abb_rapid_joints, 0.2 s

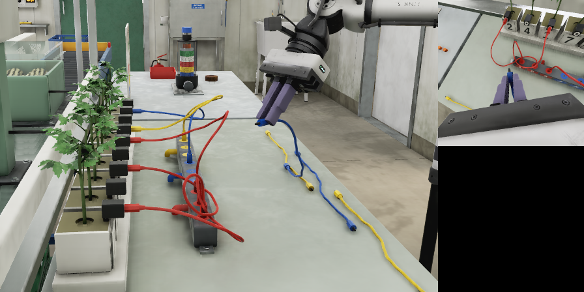R joints -69 105 86 110 110 71 -68, 821 144 214, 60 21 -77, 34 -94 0, 11. Torso joints 667. Base. Camera 1233 958 432, -35 -89 -29, -93 36 2
MoveAbsJ [-69.1,105.4,85.6,110.4,110.0,71.2,-67.9], vmax, fine, tool0;
g_MoveTo 10.6;
Set_torso [666.5];
Set_base [0.0,0.0,0.0];

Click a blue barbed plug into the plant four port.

MoveAbsJ [-64.7,100.8,86.4,97.3,105.6,61.5,-44.8], vmax, fine, tool0;
g_MoveTo 0.1;
